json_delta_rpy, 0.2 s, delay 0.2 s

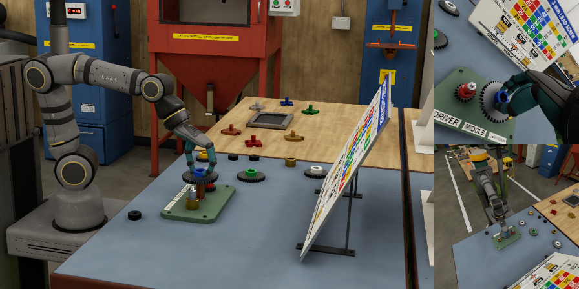R 424 -78 86, 0 1 -100, 98 -20 0, 23, tips 13 22 104, 21 57 105, 5 57 105. Base. Camera 818 -1370 558, -25 92 -29, 96 27 1

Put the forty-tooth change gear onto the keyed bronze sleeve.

{"arm": {"position": {"x": -0.3, "y": 0.5, "z": -4.0}, "grip": 0.10}}
